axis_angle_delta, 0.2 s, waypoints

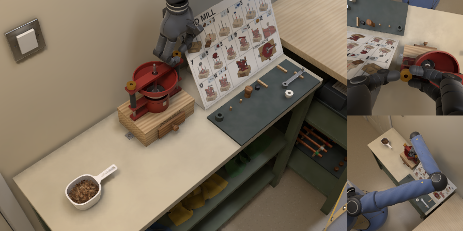R 745 -280 223, 1 -2 -100, 15 99 -2, 16, tips 0 -22 158, 15 18 160, -15 17 160. Base. Camera 243 515 1095, 34 -53 -78, -84 -55 0

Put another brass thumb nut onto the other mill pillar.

position: -0.1 -0.1 -0.2; gripper: 0.1; thumb: 0.0 0.7 -0.3; index: 0.0 -0.6 -0.3; middle: 0.0 -0.6 -0.3
base: 0.0 0.0 0.0
